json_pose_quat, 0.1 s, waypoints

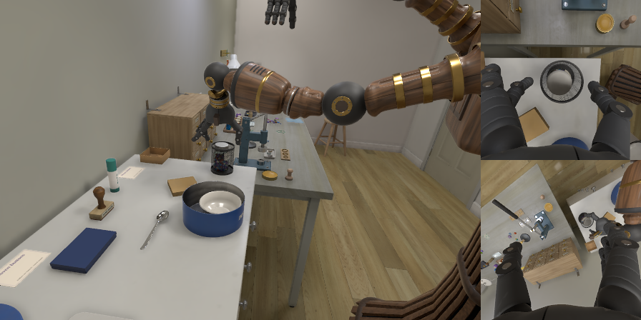R 665 26 1347, 0 0 -100, 0 100 0, 126, tips 0 -75 145, 23 74 147, 0 74 147, -23 74 147. L 769 192 971, 14 -37 -92, -94 -35 0, 90, tips 0 55 145, 23 -94 136, 0 -53 147, -23 -94 136. Camera 298 905 1274, 44 -80 -40, -86 -51 7
{"right": {"position": [0.665, 0.026, 1.347], "rotation": [0.000, 0.000, -1.000, 0.000], "gripper": 0.126, "thumb": [0.000, -0.075, 0.145], "index": [0.023, 0.074, 0.147], "middle": [0.000, 0.074, 0.147], "ring": [-0.023, 0.074, 0.147]}, "left": {"position": [0.769, 0.192, 0.971], "rotation": [0.116, 0.803, -0.560, 0.165], "gripper": 0.090, "thumb": [0.000, 0.055, 0.145], "index": [0.023, -0.094, 0.136], "middle": [0.000, -0.053, 0.147], "ring": [-0.023, -0.094, 0.136]}}

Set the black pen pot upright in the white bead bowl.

{"right": {"position": [0.665, 0.025, 1.347], "rotation": [0.000, -0.001, -1.000, 0.000]}, "left": {"position": [0.768, 0.191, 0.957], "rotation": [0.116, 0.803, -0.561, 0.163], "gripper": 0.100, "thumb": [0.000, 0.059, 0.145], "index": [0.023, -0.102, 0.130], "middle": [0.000, -0.058, 0.146], "ring": [-0.023, -0.100, 0.131]}}
